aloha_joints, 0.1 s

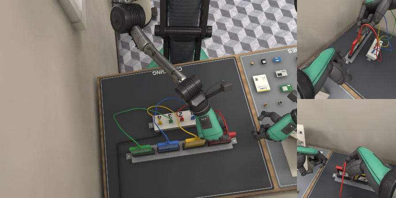R joints 47 -2 -49 62 33 -48 46, 573 160 202, -8 54 -84, 99 15 0, 0, tips 15 38 124, 16 55 125, 7 45 63, -10 43 56, -22 42 51. L joints 42 42 -40 55 97 -69 -20, 516 277 135, -39 -47 -79, -89 41 19, 13, tips 18 -27 107, 17 -67 108, 6 -44 74, -10 -40 66, -22 -39 59. Torso joints 392. Base. Camera 771 2 1021, -34 -13 -93, -10 99 -10
[0.728, 0.729, -0.694, 0.961, 1.686, -1.204, -0.357, 0.14, 0.018, -0.027, 0.107, 0.017, -0.067, 0.108, 0.006, -0.044, 0.074, -0.010, -0.040, 0.066, -0.022, -0.039, 0.059, 0.816, -0.039, -0.853, 1.083, 0.567, -0.845, 0.804, 0.00, 0.015, 0.038, 0.124, 0.016, 0.055, 0.125, 0.007, 0.045, 0.063, -0.010, 0.043, 0.056, -0.022, 0.042, 0.051, 0.392, 0.000, 0.000, 0.000]

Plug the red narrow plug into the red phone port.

[0.728, 0.731, -0.694, 0.965, 1.686, -1.205, -0.354, 0.13, 0.018, -0.027, 0.107, 0.018, -0.066, 0.108, 0.006, -0.044, 0.074, -0.010, -0.040, 0.066, -0.021, -0.038, 0.059, 0.838, -0.031, -0.880, 1.054, 0.635, -0.813, 0.749, 0.00, 0.017, 0.047, 0.121, 0.018, 0.046, 0.122, 0.007, 0.045, 0.063, -0.010, 0.043, 0.056, -0.022, 0.042, 0.051, 0.391, 0.000, 0.000, 0.000]
